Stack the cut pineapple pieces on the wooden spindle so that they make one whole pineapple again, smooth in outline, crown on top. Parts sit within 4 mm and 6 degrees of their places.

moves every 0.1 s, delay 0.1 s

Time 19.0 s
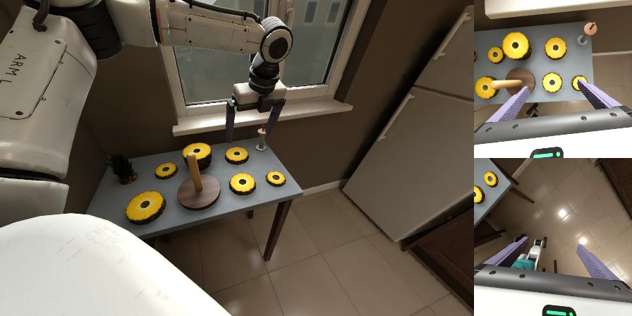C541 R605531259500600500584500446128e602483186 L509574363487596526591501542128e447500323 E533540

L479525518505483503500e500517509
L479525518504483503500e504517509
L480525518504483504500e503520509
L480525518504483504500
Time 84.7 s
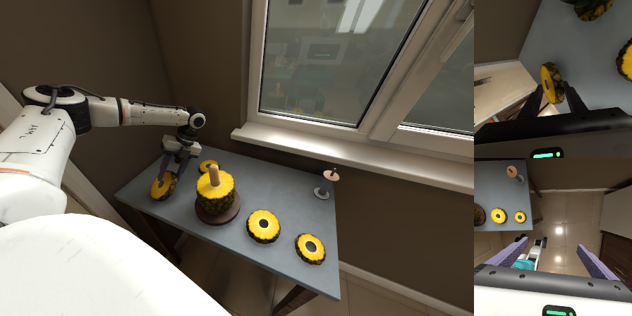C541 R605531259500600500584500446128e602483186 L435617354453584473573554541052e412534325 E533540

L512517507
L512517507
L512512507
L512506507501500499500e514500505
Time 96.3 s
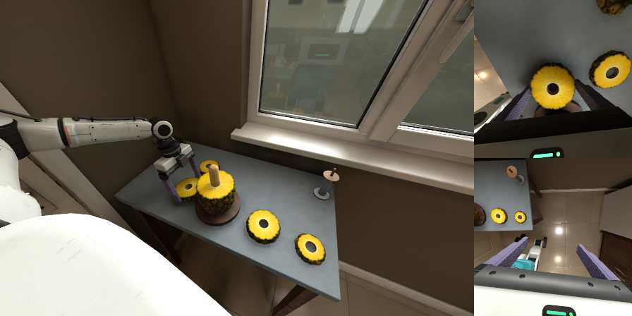C541 R605531259500600500584500446128e602483186 L454628350516598491547500588113e390540308 E533540

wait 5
L500500501500500500515
hold
L500500500
hold
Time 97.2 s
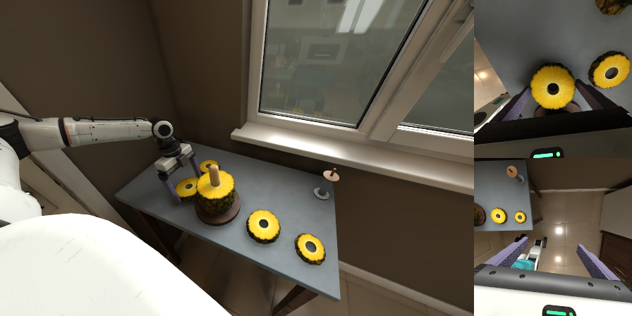C541 R605531259500600500584500446128e602483186 L454628351516598492547500588128e390540308 E533540

hold
hold
L500502500
L501506499499499500500
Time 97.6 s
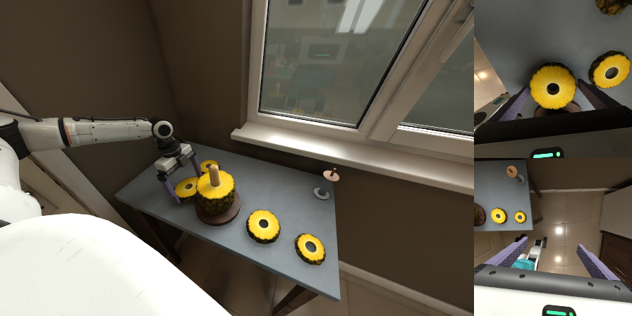C541 R605531259500600500584500446128e602483186 L454628351516598492547500588128e390540308 E533540

L502506499
hold
L500501500
hold
hold
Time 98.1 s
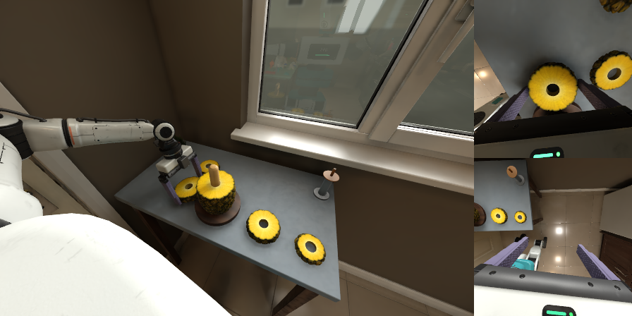C541 R605531259500600500584500446128e602483186 L454629350516598491546501589128e390540309 E533540

L500500500500500500497
hold
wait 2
L500500500500500500497
hold
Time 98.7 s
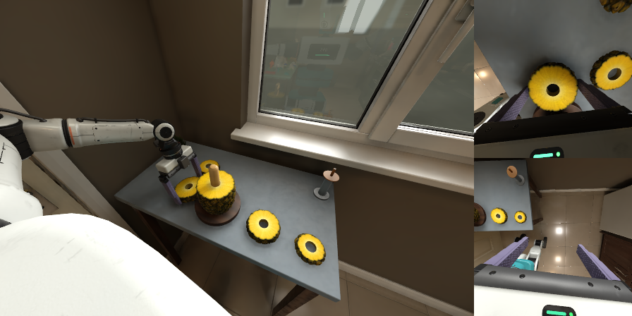C541 R605531259500600500584500446128e602483186 L454629350516598491546501589122e390540309 E533540

L500500500500500500497
hold
hold
L500500500500500500497
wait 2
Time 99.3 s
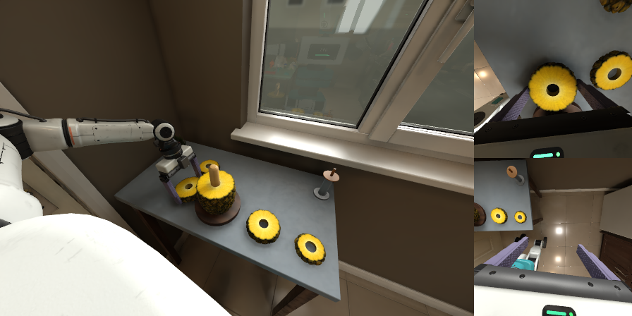C541 R605531259500600500584500446128e602483186 L454629350516598491546501589119e390540309 E533540

L496489503501500502500
L492477505502500504497
L492469504503500505500
L495464503503500505500
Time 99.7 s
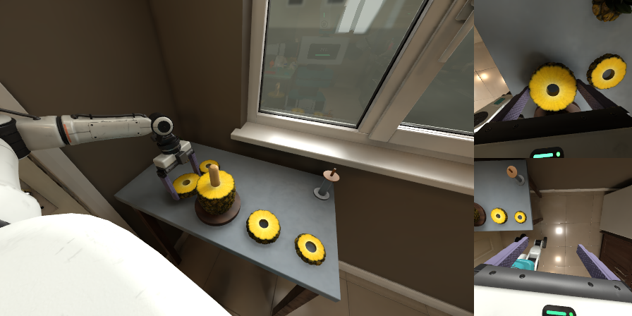C541 R605531259500600500584500446128e602483186 L452621352511599493546501589118e389540307 E533540

L498457502503500505500
L500451501503500506500
L502448499503500506500
L505448497502500505500
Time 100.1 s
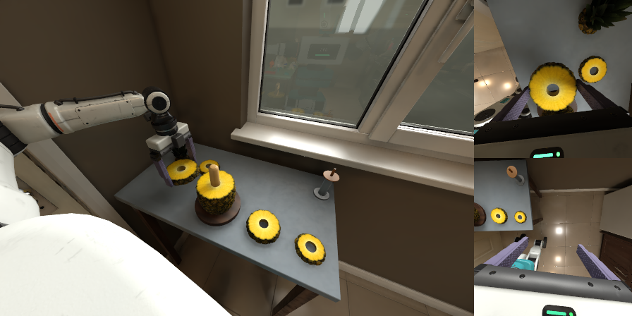C541 R605531259500600500584500446128e602483186 L452601352503600499546500589118e390537308 E533540

L514452493501500503500
L525458488500501502500e517483515
L535467483500501501500
L540474480
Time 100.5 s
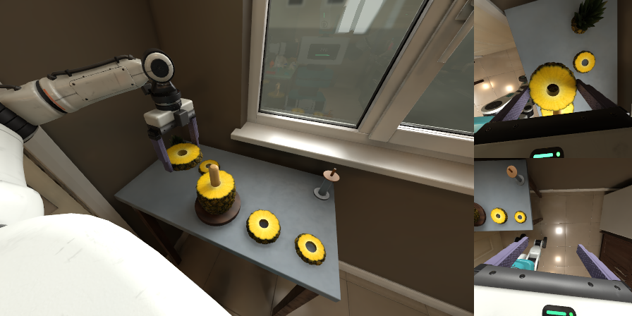C541 R605531259500600500584500446128e602483186 L461582347500600500546500589118e396531314 E533540

L544485477
L545494477
L539499480
L529500485
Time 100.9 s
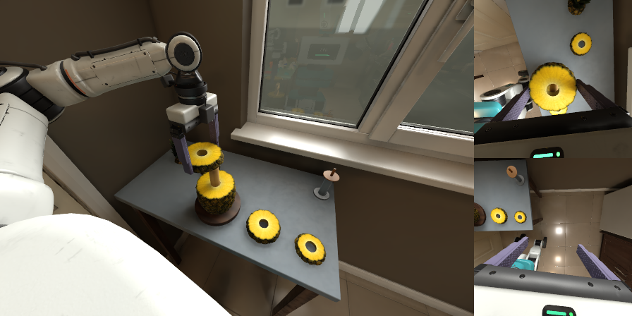C541 R605531259500600500584500446128e602483186 L478578338499600500546500589118e405526320 E533540

L516500492
hold
L500499500
hold
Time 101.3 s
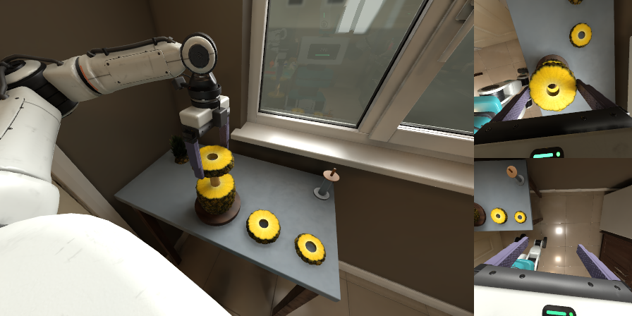C541 R605531259500600500584500446128e602483186 L484578335500600500546500589118e411524323 E533540

L500500500
L500505499
L499510498e496499498
L499511499e496499498
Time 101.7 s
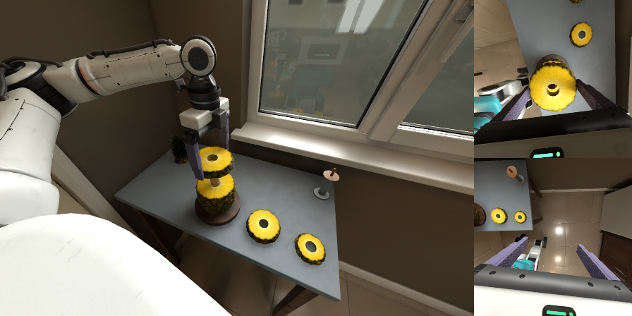C541 R605531259500600500584500446128e602483186 L484580335500600499546500589118e411525323 E533540

L500509500e498503500
L500508500
L500507500
L500505500
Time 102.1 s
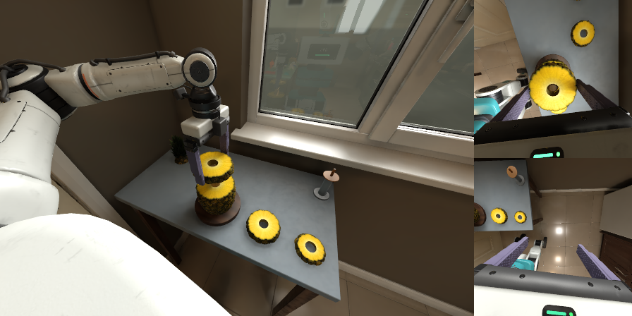C541 R605532259500600500584500446128e602483186 L484585335500600499546501589118e410526323 E533540

hold
hold
L500499500
L500501500
L500511500
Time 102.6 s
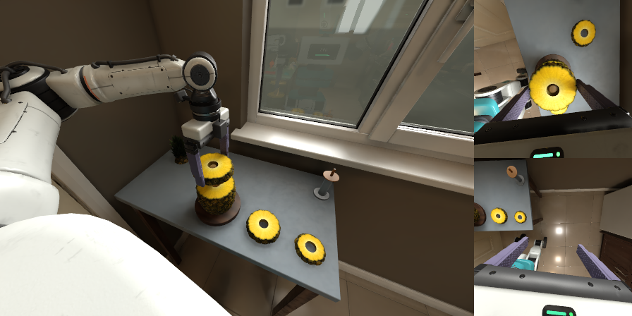C541 R605532259500600500584500446128e602483186 L484586335500600500546500589118e410526323 E533540

L500522500
L500528500
L500528500
L500521500
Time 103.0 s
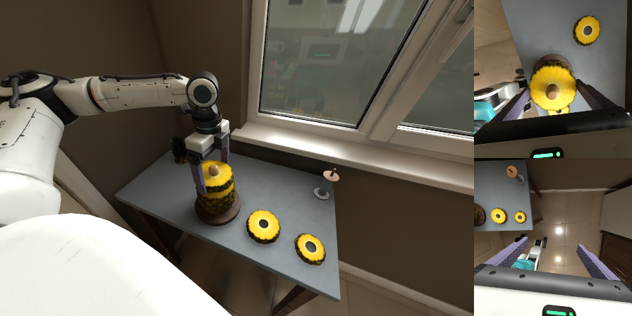C541 R605532259500600500584500446128e602483186 L484597335500600500546500589118e410530323 E533540

L500512500
L500505500
hold
hold
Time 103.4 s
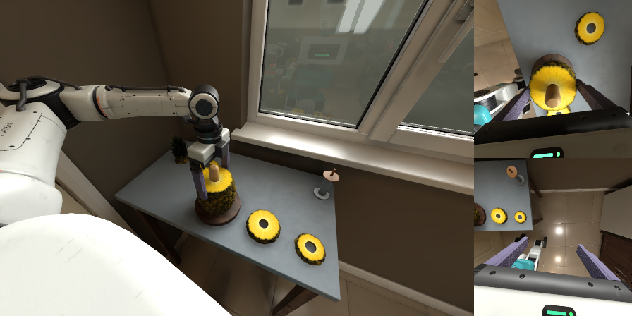C541 R605532259500600500584500446128e602483186 L484601335500600500546500589118e409531323 E533540

L500500500500500500510
hold
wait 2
L500498500
L500488500
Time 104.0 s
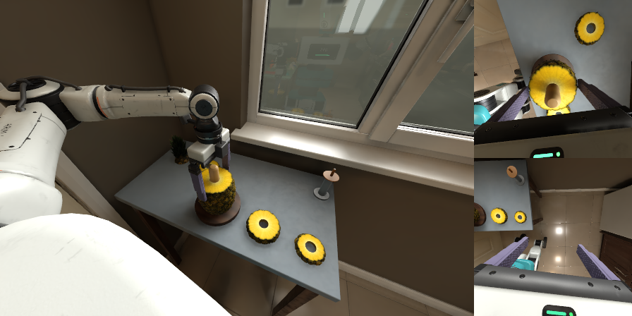C541 R605532259500600500584500446128e602483186 L484601335500600500546500589128e409531323 E533540

L500477500
L500467500e500486498
L500462500
L500466500
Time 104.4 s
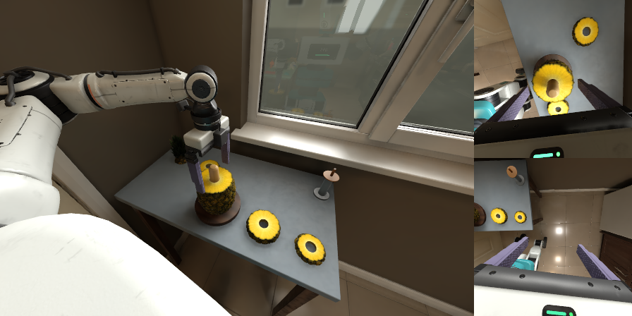C541 R605531259500600500584500446128e602483186 L484587335500600500546500589128e410526322 E533540

L500475500
L500486500
hold
hold
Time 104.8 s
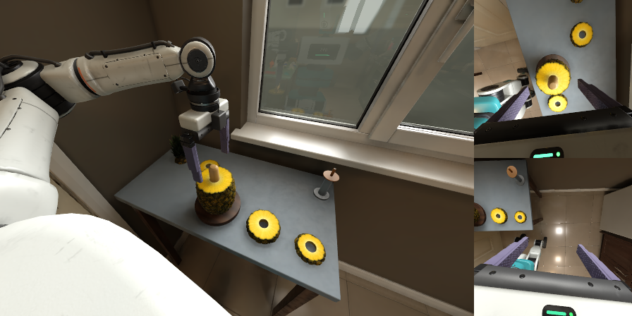C541 R605531259500600500584500446128e602483186 L484580335500600500546500589128e410524322 E533540

hold
L504497496496501502460
L509495490492504504460
L520505483493508504460
L530518477497511502460
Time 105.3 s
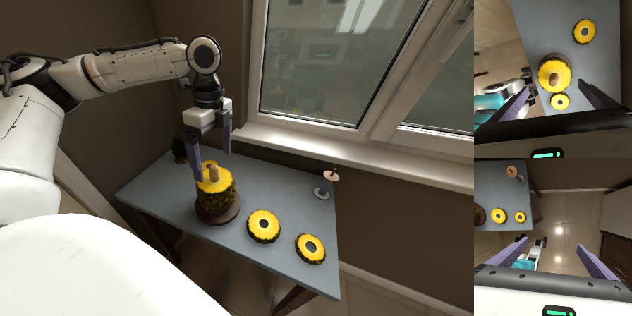C541 R605531259500600500584500446128e602483186 L487579332496600493550508586111e418523326 E533540

L534529474499513501460
L532536476500512500466
L528541480500510499500e529509509
L524545483500509499500e526512508
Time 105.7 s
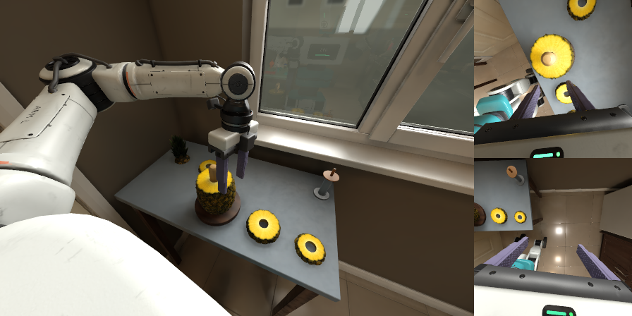C541 R605531259500600500584500446128e602483186 L500593321493599492564511576054e432525331 E533540

L521547484500508499500e526516507
L520546485500507499500e525519506
L517540488500506499500e522518504
L513530491500505499500e517513502
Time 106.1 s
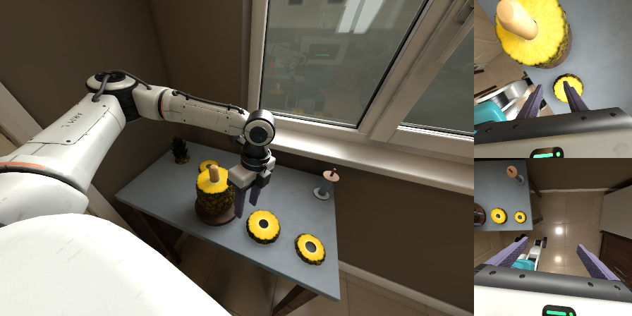C541 R605532259500600500584500446128e602484186 L510613314492599493573511567054e444533333 E533540

L507516495
L502505498
L500500500500500500500
hold
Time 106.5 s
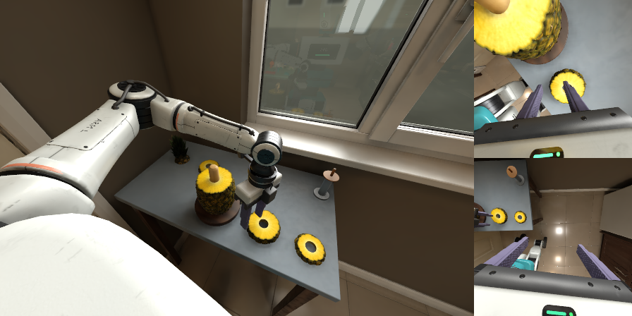C541 R605532259500600500584500446128e602483186 L512619312492599493575510565054e446535333 E533540

hold
L506505496
L512510491
L512513491
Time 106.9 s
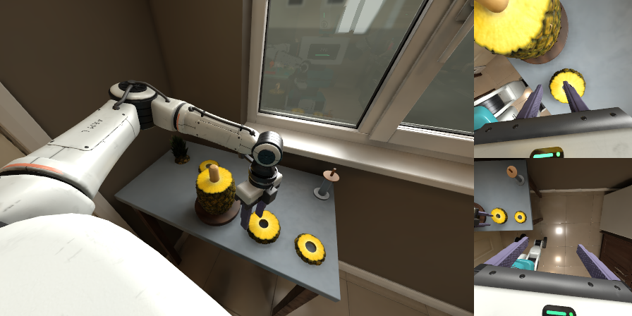C541 R605531259500600500584500446128e602483186 L514621311492599493575511565054e450536333 E533540

L509514494
L504514497
L501513499
L500512500
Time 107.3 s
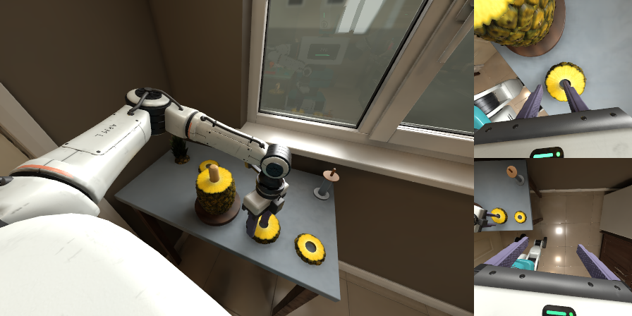C541 R605532259500600500584500446128e602483186 L517626309492599493575511565054e453539333 E533540

L500510500
L500506500
hold
hold
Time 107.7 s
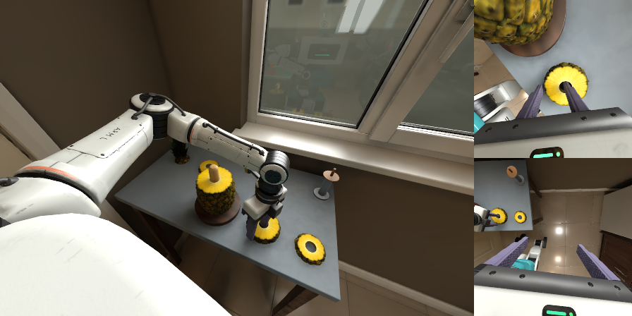C541 R605532259500600500584500446128e602483186 L517630309492599493575511565054e453541333 E533540

hold
L500500500500500500497
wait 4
L500500500500500500497
hold
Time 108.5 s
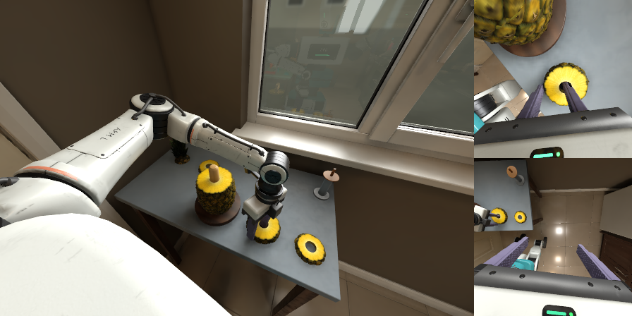C541 R605532259500600500584500446128e602483186 L517630309492599493575511565048e453541333 E533540

L500500500500500500497
hold
L500500500500500500497
hold
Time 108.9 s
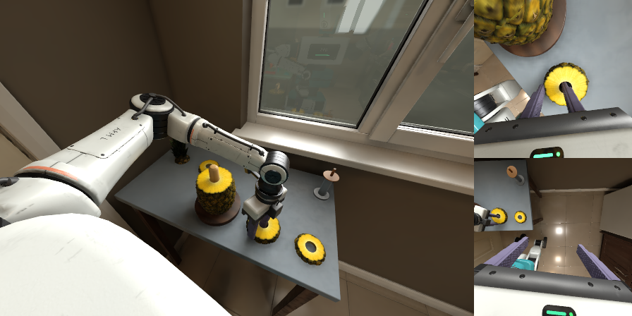C541 R605532259500600500584500446128e602483186 L517630309492599493575511565043e453541333 E533540

L500500500500500500497
hold
hold
L500500500500500500497
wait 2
L496491499501500501500
L490483497503500502497
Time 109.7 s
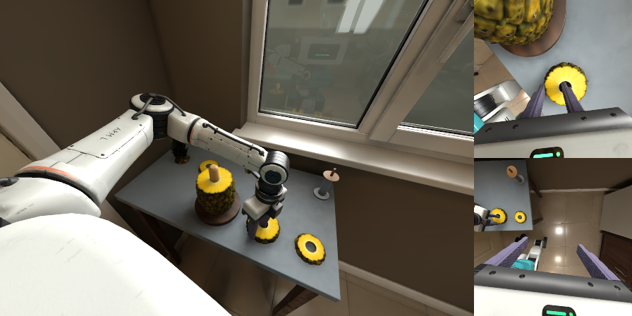C541 R605532259500600500584500446128e602483186 L516629309491599494575511565042e453540333 E533540

L476482493506500505500
L464486489509500508500e495482500
L462495492509500508500
L468503497507500506500
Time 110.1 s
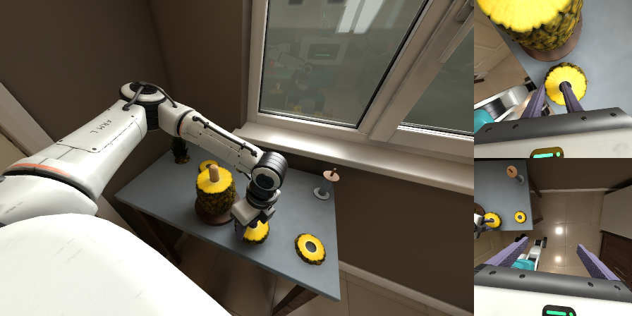C541 R605532259500600500584500446128e602483186 L503623306482598505574510566042e451534333 E533540

L480510500504500504500
L491512502
L498507502
L500502501
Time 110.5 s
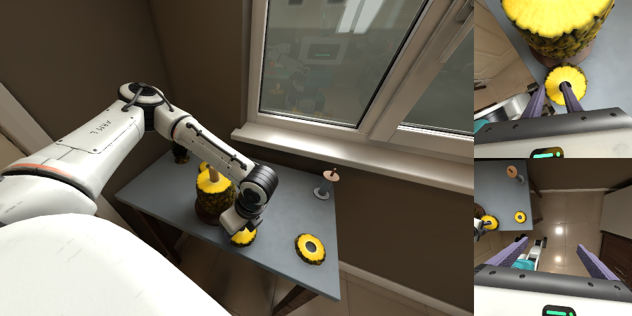C541 R605532259500600500584500446128e602483186 L498627306479597509574510567042e450536333 E533540

hold
hold
L500500500500500500506
hold
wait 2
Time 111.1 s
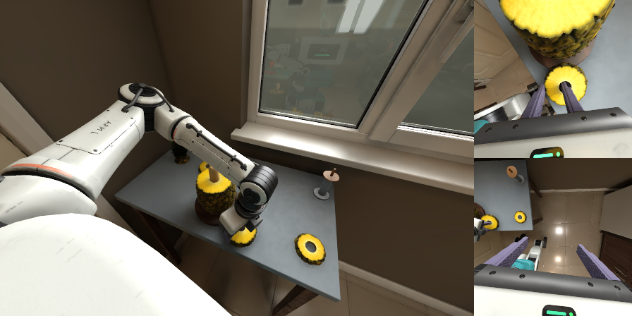C541 R605532259500600500584500446128e602483186 L498627306479597509574510567048e450536333 E533540

L501496499
L502488498
L506485500500501499500
L511488506502501497500
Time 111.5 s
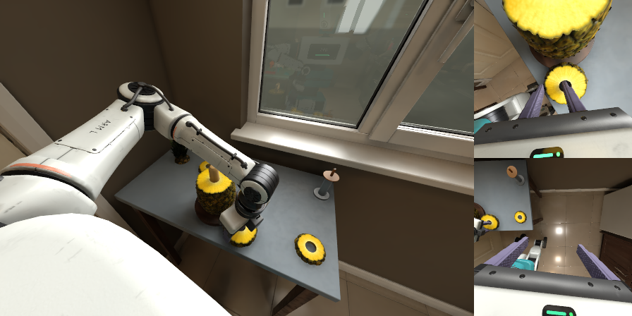C541 R605532259500600500584500446128e602483186 L499624306479597509574510566048e450534333 E533540

L514493510504501495500
L514497511504502495500
L510499508503502496500
L505500504
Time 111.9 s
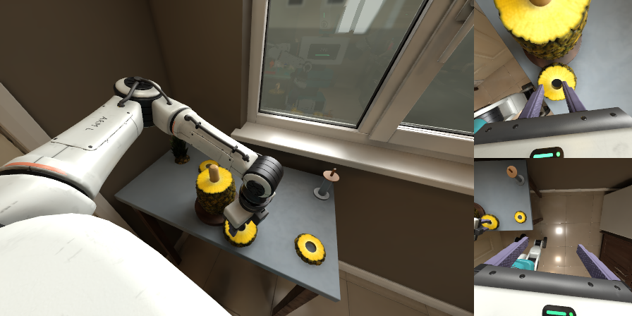C541 R605532259500600500584500446128e602483186 L504621309486598514576502565048e450533333 E533540

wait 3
L500500500500500500540
L500500500500500500540
L500500500500500500540
L500500500500500500540
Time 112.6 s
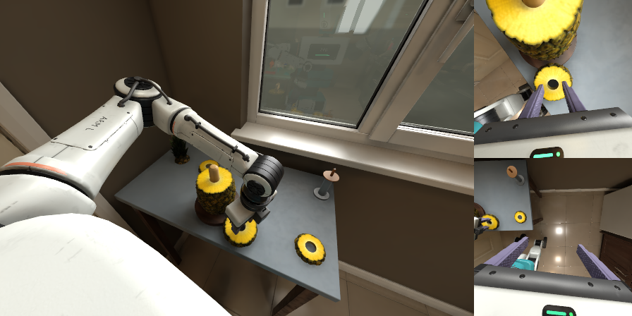C541 R605532259500600500584500446128e602483186 L505621310487598515576500565053e450533333 E533540

L500500500500500500540
L500500500500500500538
hold
hold
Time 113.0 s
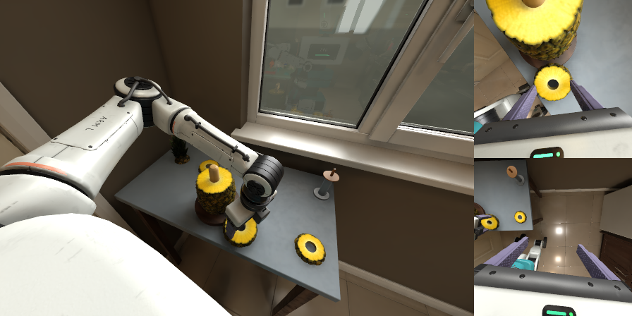C541 R605532259500600500584500446128e602483186 L505621310487598515576500565088e450533333 E533540

hold
hold
hold
hold
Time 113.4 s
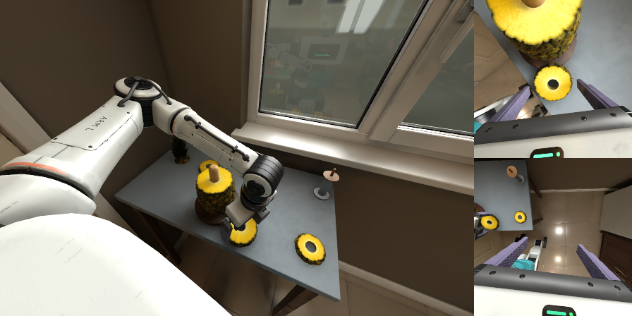C541 R605532259500600500584500446128e602483186 L505621310487598515576500565124e450533333 E533540

L499505501
L497515503501499500500e502504500
L496519504
L497517503
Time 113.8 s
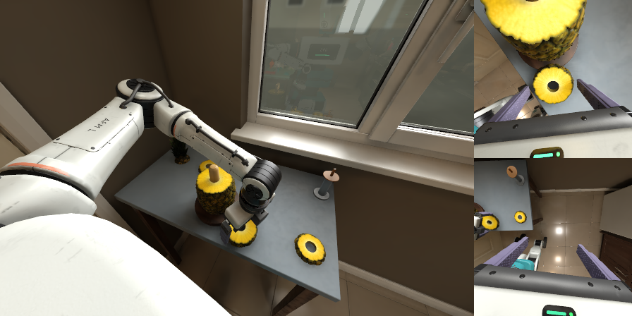C541 R605532259500600500584500446128e602483186 L504626311487598516576500565124e450535333 E533540

L498512502
hold
hold
hold
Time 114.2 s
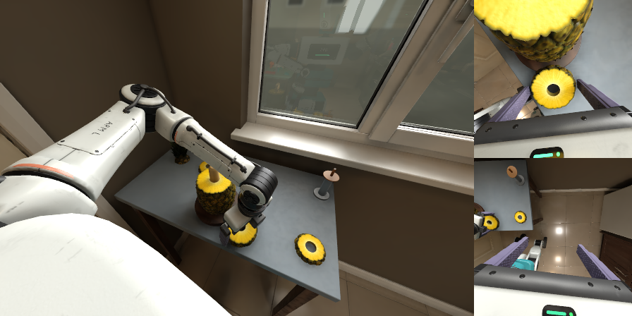C541 R605531259500600500584500446128e602483186 L503629312487598516576500565124e450536333 E533540

hold
L500500500500500500497
L500500500500500500496
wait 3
L500500500500500500497
hold
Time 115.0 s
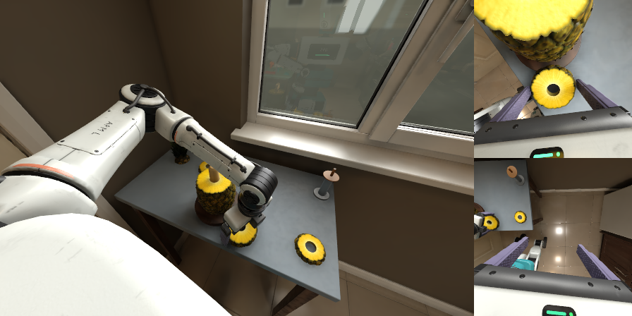C541 R605532259500600500584500446128e602483186 L503629312487598516576500565117e450536333 E533540

L500500500500500500497
hold
L500500500500500500497
hold
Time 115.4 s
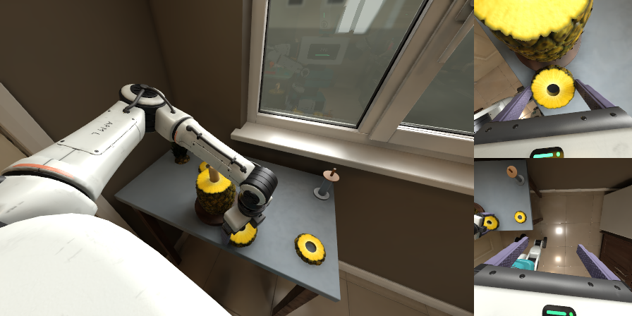C541 R605532259500600500584500446128e602483186 L503629312487598516576500565112e450536333 E533540

hold
L500500500500500500497
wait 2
L503489496498500499500
L506478493496500497500
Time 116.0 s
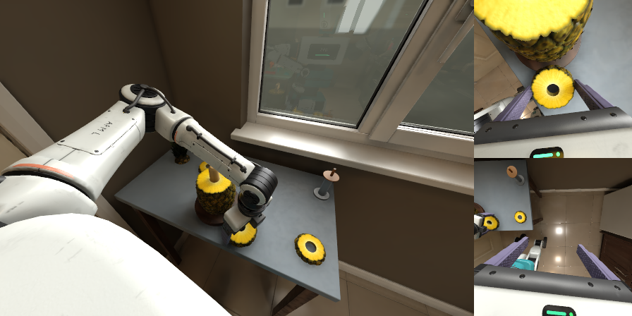C541 R605532259500600500584500446128e602483186 L504628311487598514576500565110e449536333 E533540

L506470494496500496497
L504466496496500496500
L502459498496500496500
L500452500495500496500e478478495
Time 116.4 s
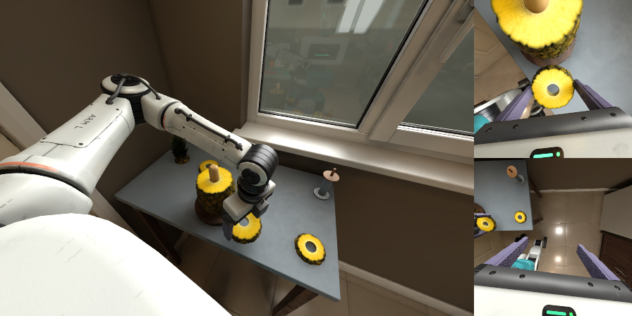C541 R605532259500600500584500446128e602483186 L506613309494599508576500565109e443530333 E533540

L499449501494500496500e476479494
L498449503495500496500e478482493
L491453510497500497500e476486492
L483458519498500499500e472489491
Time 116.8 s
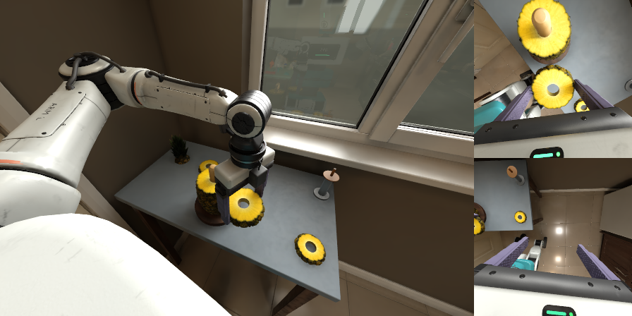C541 R605531259500600500584500446128e602483186 L504591311500600501576500565109e431521330 E533540

L477466527
L473474532
L469485535
L467493536
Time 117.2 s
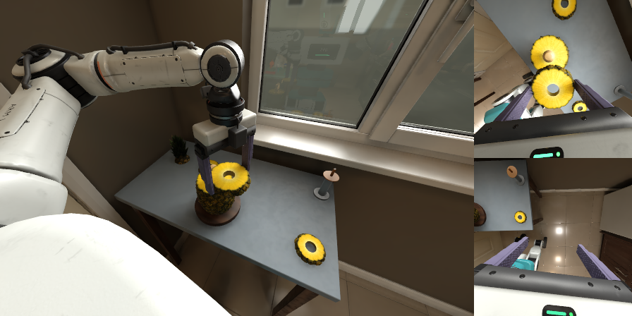C541 R605532259500600500584500446128e602483186 L492579324500600500576500565109e418522325 E533540

L471498532
L479500524
L489500513
hold
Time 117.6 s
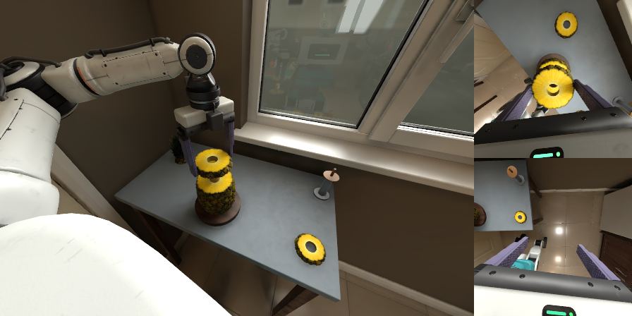C541 R605532259500600500584500446128e602483186 L483579335500600499576500565109e410525322 E533540

hold
hold
hold
L501506501
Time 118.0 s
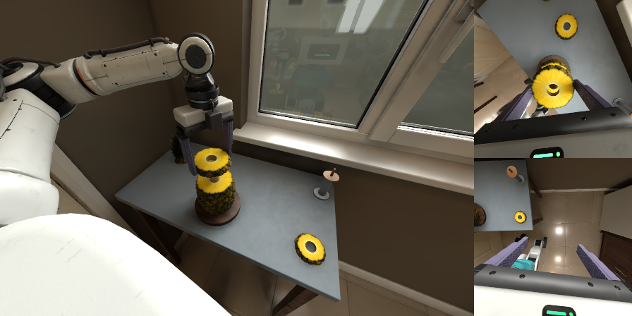C541 R605532259500600500584500446128e602483186 L483579335500600500576500565109e410525323 E533540

L502512501
L501513500
L500512500
L500512500
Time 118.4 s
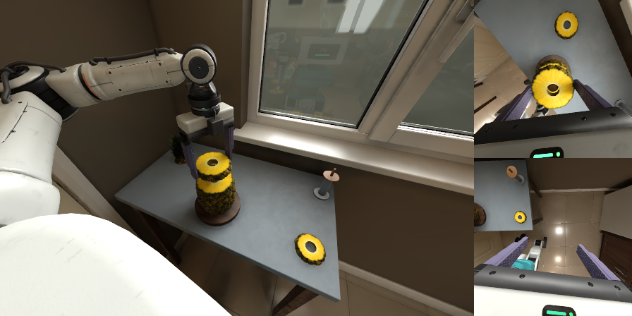C541 R605532259500600500584500446128e602483186 L483584335499600500576500565109e410527323 E533540

L500514500e497502499
L500519500e497503499
L500522500e498506500
L500518500e497506500
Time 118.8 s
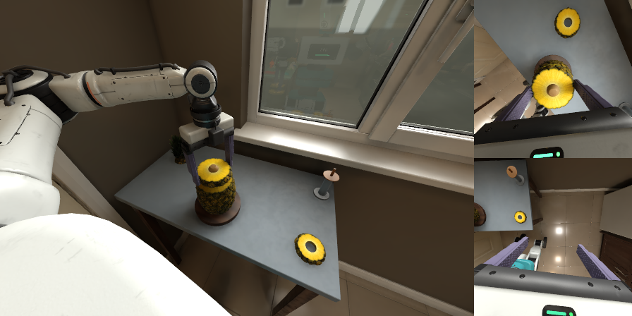C541 R605531259500600500584500446128e602483186 L483592335500600500576500565109e410529323 E533540

L500511500e499503500
L500505500
L500501500
hold
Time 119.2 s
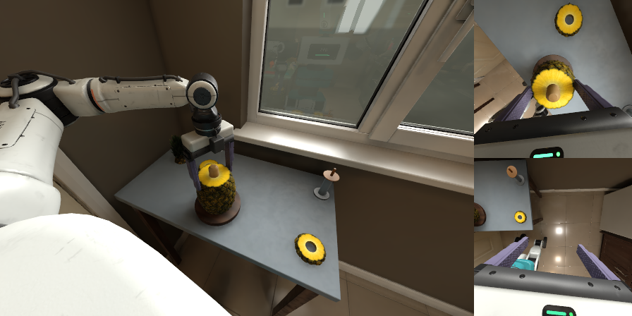C541 R605531259500600500584500446128e602483186 L483595335500600500576500565109e409529323 E533540

hold
L500500500500500500516
hold
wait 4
L500495500
